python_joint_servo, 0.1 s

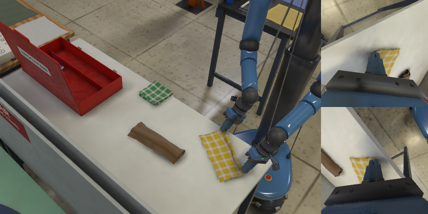R joints -35 -5 91 -24 -76 -20, 425 -80 27, 37 -22 -90, -77 47 -43, 2. L joints -5 7 78 12 -62 -119, 554 129 29, 37 -22 -90, 77 -46 43, 2. Torso joints 828. Base. Camera 1457 400 1305, -52 -46 -72, -68 74 3
right.servo_j([-0.616, -0.084, 1.586, -0.421, -1.329, -0.341])
right.gripper.move(0.002)
left.servo_j([-0.094, 0.118, 1.362, 0.213, -1.079, -2.080])
left.gripper.move(0.002)
torso.move(0.828)
base.move(0.000, 0.000, 0.000)

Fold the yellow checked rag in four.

right.servo_j([-0.643, -0.089, 1.566, -0.426, -1.316, -0.304])
right.gripper.move(0.000)
left.servo_j([-0.081, 0.098, 1.361, 0.221, -1.060, -2.100])
left.gripper.move(0.000)
